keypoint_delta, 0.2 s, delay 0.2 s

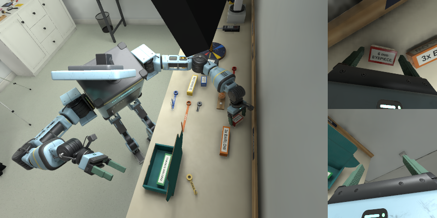R -271 662 213, 89 19 -41, -4 -88 -48, 110. L 317 1044 640, 14 97 -20, -83 1 -56, 98. Base. Camera 1082, -12 80 59, 99 14 0

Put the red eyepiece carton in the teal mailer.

R500500500 L500513500500499500500499500 B500500500
